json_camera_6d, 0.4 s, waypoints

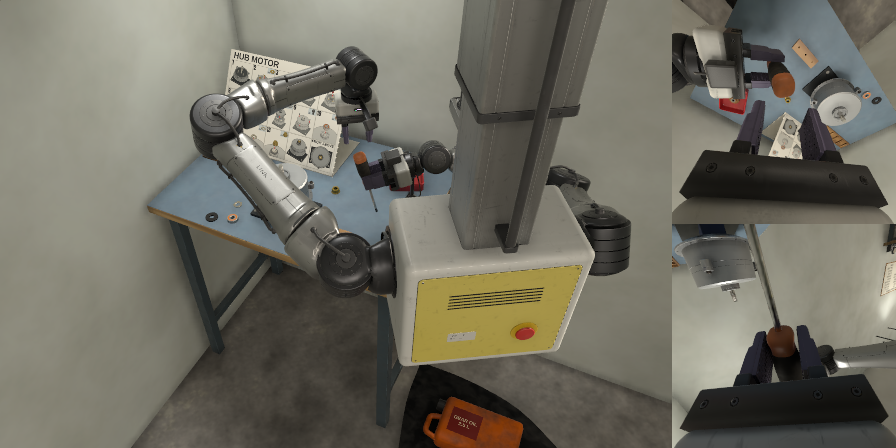R 76 -115 1443, -95 28 10, 13 69 -71, 31. L 50 -210 1367, 4 71 70, -99 9 -4, 43. Base. Camera 1922, -4 -72 -69
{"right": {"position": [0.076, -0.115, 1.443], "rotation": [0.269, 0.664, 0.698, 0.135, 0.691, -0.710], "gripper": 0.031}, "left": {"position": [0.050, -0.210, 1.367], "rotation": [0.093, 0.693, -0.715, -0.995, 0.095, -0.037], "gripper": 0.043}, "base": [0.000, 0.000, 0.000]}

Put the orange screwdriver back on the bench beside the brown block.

{"right": {"position": [0.059, -0.070, 1.446], "rotation": [0.590, 0.142, 0.795, 0.630, 0.534, -0.564], "gripper": 0.025}, "left": {"position": [-0.041, -0.199, 1.399], "rotation": [0.067, 0.693, -0.718, -0.997, 0.075, -0.022], "gripper": 0.041}, "base": [0.000, 0.000, 0.000]}
